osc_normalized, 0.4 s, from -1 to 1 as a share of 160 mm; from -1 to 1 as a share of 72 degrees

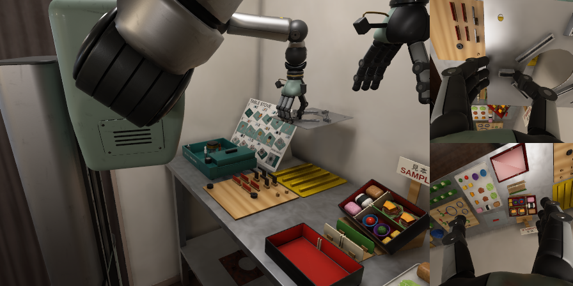R 550 -103 1334, 0 0 -100, 0 100 0, 126, tips 0 -75 145, 23 74 147, 0 74 147, -23 74 147. L 597 393 1146, 4 1 -100, 96 28 4, 41, tips 0 30 144, 23 -29 147, 0 -29 147, -23 -29 147. Base. Camera 99 -581 1432, 18 92 -34, 98 -20 -3

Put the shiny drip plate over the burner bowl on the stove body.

[0.003, 0.002, -0.001, 0.000, 0.000, 0.000, -1.00, 0.000, 0.000, 0.000, 0.000, 0.000, 0.000, 0.000, 0.000, 0.000, 0.000, 0.000, 0.000, -0.431, 0.244, 0.050, -0.002, -0.001, -0.025, 0.58, 0.000, -0.014, -0.013, 0.000, 0.012, -0.006, 0.000, 0.012, -0.011, 0.000, 0.012, -0.011, 0.000, 0.000, 0.000]
